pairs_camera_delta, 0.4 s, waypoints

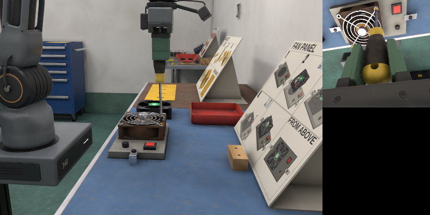R 0 -128 713, -1 97 25, -7 25 -96, 31. Base. Camera 288, 1 -97 -25

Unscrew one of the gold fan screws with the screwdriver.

position x=+0 y=+4 z=+1 grip=-10 | base forward=+1 left=+0 turn_left=+0.0
